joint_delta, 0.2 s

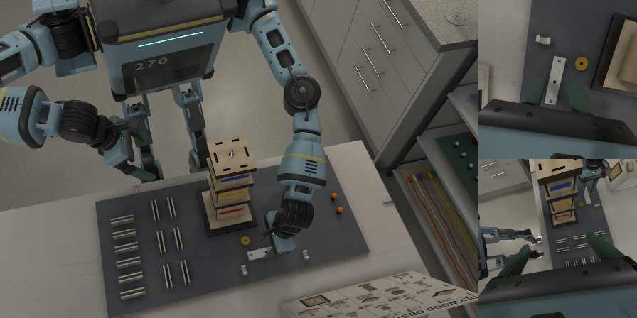R joints 133 62 -103 129 -68 55 -22, 394 -149 346, 8 56 -82, 99 -12 1, 110. L joints 98 10 -106 40 -70 63 -73, 623 112 60, -4 -24 -97, -99 13 0, 44. Torso joints 448. Base. Camera 984 -207 1250, -47 25 -84, 38 92 7

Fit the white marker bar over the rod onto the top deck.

L480481506455503494473500 B500500500
